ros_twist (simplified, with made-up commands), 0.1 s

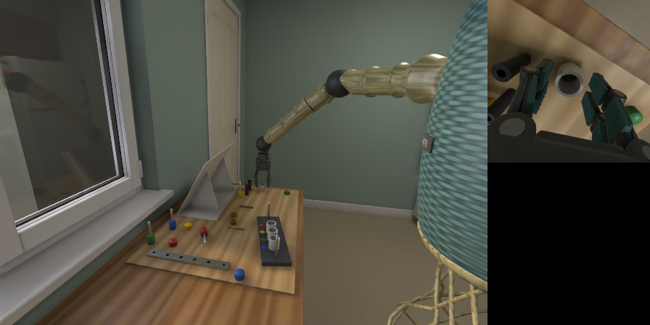R 763 -691 56, -1 0 -100, -92 -40 0, 53. Base. Camera 332 539 563, 39 -88 -28, -91 -41 1

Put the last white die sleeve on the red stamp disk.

twist: {linear: {x: 0.005, y: 0.001, z: -0.036}, angular: {x: 0.00, y: 0.00, z: 0.00}}
gripper: {position: 0.053}
cmd_vel: {linear: {x: 0.000, y: 0.000}, angular: {z: 0.00}}
